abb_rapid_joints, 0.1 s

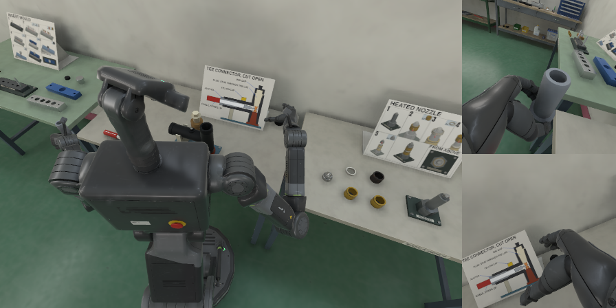R joints -13 37 35 128 48 -54 69, 428 -409 323, 71 54 -45, 65 -75 13, 96, tips 15 -12 123, 21 106 124, 4 106 125, -13 107 122, -28 104 102. L joints 11 17 36 83 -11 -45 84, 467 639 94, 76 11 -65, 13 -99 -2, 45, tips 14 -17 124, 24 -77 125, 7 -77 125, -10 -43 56, -22 -42 51. Torso joints 382. Base. Camera -331 -190 996, 61 -2 -79, 0 -100 3
T_ROB_R: MoveAbsJ [-13.1,37.2,35.5,128.2,47.7,-53.6,68.9], vmax, fine, tool0;
T_ROB_R: g_MoveTo 96.0;
T_ROB_R: Set_thumb [14.9,-12.1,123.1];
T_ROB_R: Set_index [21.1,105.7,124.2];
T_ROB_R: Set_middle [3.9,106.3,125.3];
T_ROB_R: Set_ring [-12.5,106.7,121.6];
T_ROB_R: Set_little [-28.1,104.4,102.2];
T_ROB_L: MoveAbsJ [11.1,17.2,35.6,83.1,-11.5,-45.0,83.7], vmax, fine, tool0;
T_ROB_L: g_MoveTo 44.8;
T_ROB_L: Set_thumb [14.3,-17.2,124.2];
T_ROB_L: Set_index [24.1,-76.7,125.4];
T_ROB_L: Set_middle [7.1,-77.5,125.4];
T_ROB_L: Set_ring [-10.0,-43.0,55.9];
T_ROB_L: Set_little [-22.0,-42.2,50.8];
Set_torso [382.3];
Set_base [0.0,0.0,0.0];

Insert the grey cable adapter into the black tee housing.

T_ROB_R: Set_thumb [14.9,-12.0,123.1];
T_ROB_L: MoveAbsJ [9.4,15.0,33.5,86.4,-15.6,-43.1,82.8], vmax, fine, tool0;
T_ROB_L: g_MoveTo 29.8;
T_ROB_L: Set_thumb [17.3,-49.2,115.2];
T_ROB_L: Set_index [21.8,-59.2,121.4];
T_ROB_L: Set_middle [6.6,-61.1,121.0];
T_ROB_L: Set_ring [-10.1,-43.2,55.8];
T_ROB_L: Set_little [-21.6,-42.2,50.7];
Set_base [0.0,-0.1,0.0];
